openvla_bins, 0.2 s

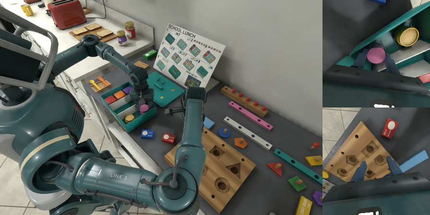R 114 103 711, 3 67 75, -24 -72 65, 58. L -89 2 920, 3 67 74, -99 -5 9, 50. Base. Camera 730, -3 -67 -74

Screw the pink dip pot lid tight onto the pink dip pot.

128 128 128 128 128 128 134 128 128 128 129 142 144 96 128 128 128
